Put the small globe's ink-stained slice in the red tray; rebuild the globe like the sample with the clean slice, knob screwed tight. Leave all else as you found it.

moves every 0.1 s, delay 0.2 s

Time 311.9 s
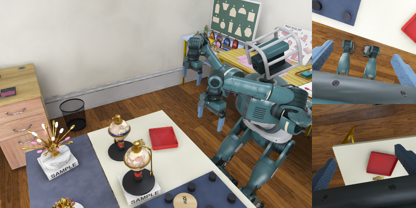C534 R552662552500600500556500417110e572629621 L561666456501600500444501583110e633623438

hold
R500498500 L500498500
R500494500e500494500 L500494500e500494500
R500488500e500488500 L500488500e500487500
R500483500e500482500 L500483500e500482500
R500479500e500480500 L500479500e500480500
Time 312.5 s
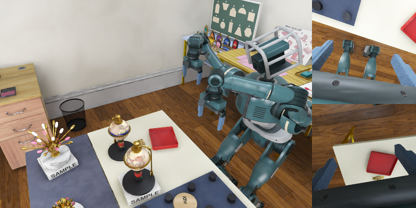C534 R552660552500600500556500417110e572628621 L561663456501600500444501583110e633622439

R500474500e501477499 L500474500e499478501
R500475500e501477499 L500475500e499478501
R500478500e500478500 L500478500e500479500
R500480500e500480500 L500480500e500479500
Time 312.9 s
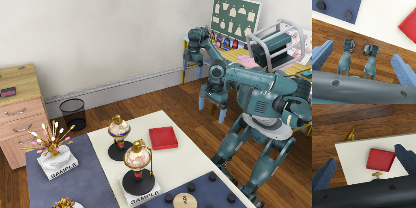C534 R552650552500600500556500417110e573619621 L561653456501600500444501583110e633613439

R500480500e500480500 L500480500e500480500
R500480500e500480500 L500479500e500480500
R500481500e500480500 L500481500e500480500
R500481500e500480500 L500481500e500480500
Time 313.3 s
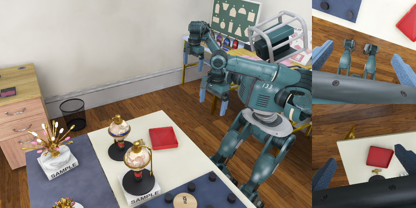C534 R552640552500600500556500417110e573609621 L561644456501600500444501583110e633604439

R500480500e500480500 L500481500e500480500
R500480500e500480500 L500480500e500480500
R500479500e500480500 L500479500e500480500
R500481500e500481500 L500481500e500480500
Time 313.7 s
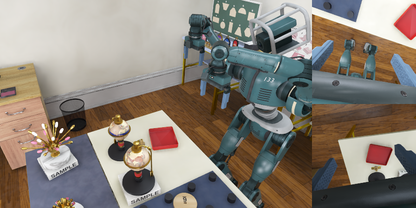C534 R552632552500600500556500417110e573600621 L561635456501600500444501583110e633595439

R500481500e500481500 L500481500e500481500
R500481500e500481500 L500481500e500481500
R500482500e500481500 L500482500e500481500
R500485500e499482501 L500485500e500481499
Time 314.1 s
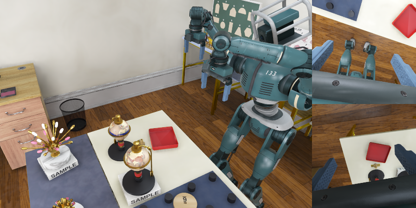C534 R552623552500600500556500417110e573591621 L561626456501600500444501583110e633586439

R500490500e498486502 L500489500e500484497
R500496500
R500499500
hold
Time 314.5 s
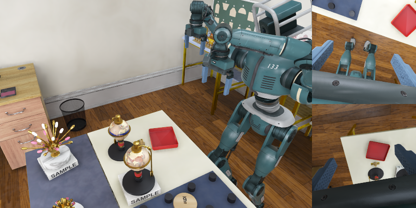C534 R552617552499600500556500417110e572584621 L561620456501600499444501583110e633578438

hold
hold
hold
B501500506
B503500516
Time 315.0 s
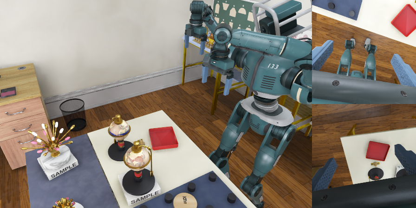C534 R552617552500600500556500417110e572584621 L561621456501600500444501583110e633578438

B506499528
B509499540
B511499551
B512500560
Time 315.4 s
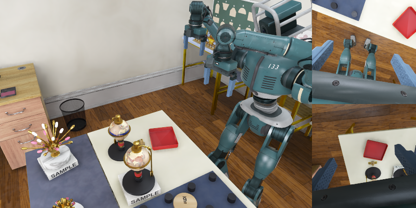C534 R551617547499600500559500420110e567584617 L564620451501600499441501581110e636578437

B513500566
B515500571
B516499574
B516499575
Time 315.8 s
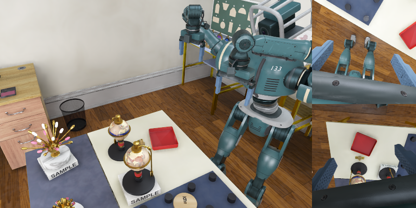C534 R545617526500600500573500431110e549584597 L575621433501600500427501569110e649578432

B515499574
B514500571
B514500567
B513499560
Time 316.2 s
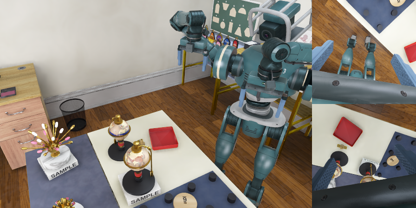C534 R543617497500600500586500450110e531584568 L594621414501600500414501550110e666578430

B510499550
B508500541
B506500530
B504500517
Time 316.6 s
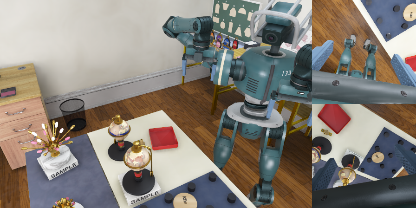C534 R547617474500600500594500467110e522584541 L612621401501600500406501533110e680578430

hold
hold
hold
hold
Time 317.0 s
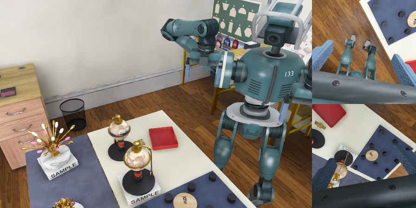C534 R550617466500600500596500473110e520584532 L619621398501600500404501527110e685578431

hold
R494503500500505500460
R486507502500512500460
R476513503500521500460
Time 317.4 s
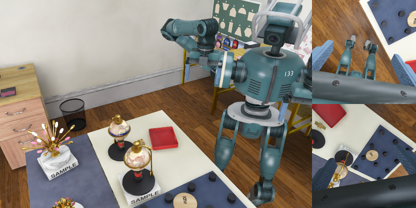C534 R550617467500600500596500472110e520584532 L619621398501600500404501528110e685578431

R467518503500529500460
R461520503500534500462e493517513
R460521504500536500500e498511515
R460521504500537501500e501506516
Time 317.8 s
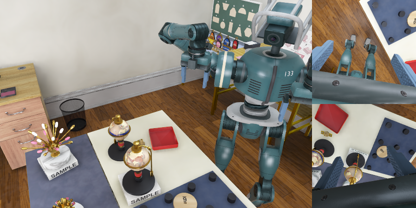C534 R540622468500600500583500445078e517590536 L619621398501600500404501528110e685578431

R460521504500536501500e501506512
R459521504500536501500e498509509
R458521504500536501500e497510506
R459521504500536501500
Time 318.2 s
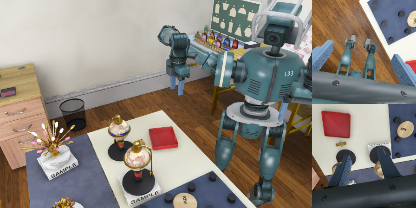C534 R522632469500600500542500409049e516594542 L619621398501600500404501528110e685578431

R460521504500535501500
R460521504500535501500
R460521503500536501500
R460521503500536500500
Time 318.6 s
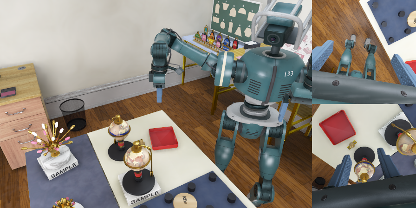C534 R504641471500600500488500401049e515598544 L619621398501600500404501528110e685578431

R460521504500536500500
R460521504500536501500
R460521504500535501500
R460521503500535501500
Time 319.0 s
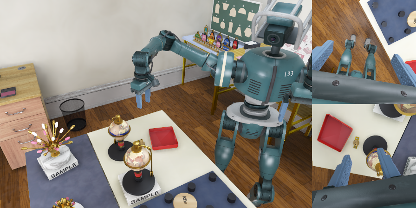C534 R486651472501600500437500422049e513600542 L618621398501600500404501528110e685578431

R460521503500536501500
R461520503500535501500
R463519503499532501500
R473514502499524501500
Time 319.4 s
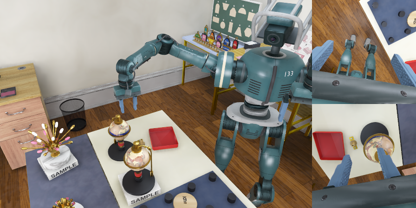C534 R468660474500600501406500467049e511603536 L618621398501600500404501528110e685578431

R483509500500515501500
R492503499500507501500
R498500499
hold
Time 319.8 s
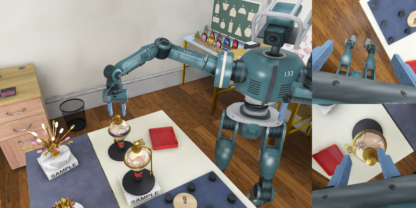C534 R456667475500600500400500504049e509605528 L618621398501600500404501528110e685578431

hold
R500501502500506500494
R500503504500513500500
R500505507500521500494
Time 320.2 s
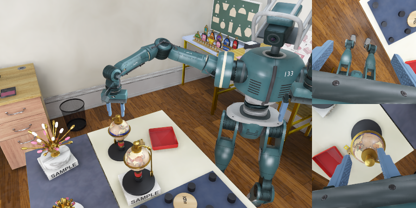C534 R455667475499600500400499506049e509605528 L619621398501600500404501528110e685578431

R499505509500528500494
R499506510500532500495
R499506510499532500500
R499507511499533500500
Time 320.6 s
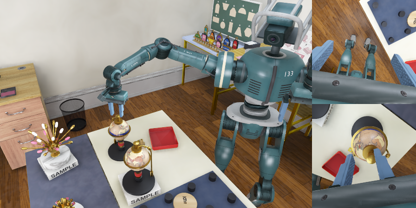C534 R455669478500600500407500536037e509605530 L618621398501600500404501528110e685578431

R499508511500533500500
R500511509500530500500
R500514508500526500500
R499515506500517500500
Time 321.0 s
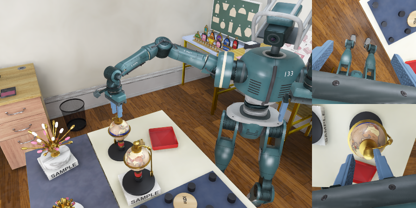C534 R455672482500600500436500577036e509605533 L618621398501600500404501528110e685578431

R500513503500507500494
R500508500
R500502500500500500494
hold
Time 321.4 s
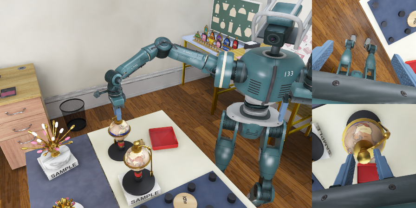C534 R454677485500600499458501591036e509606534 L618621398501600500404501528110e685578431

R500499500500500500494
hold
hold
R500500500500500500494
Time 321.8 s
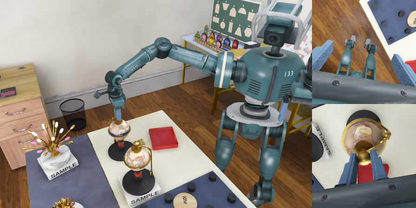C534 R455679485500600499458501591024e509607534 L619621398501600500404501528110e685578431

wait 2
R500500500500492500500
R500500500500482500500
R500500500500467500500
R500500500500455500500
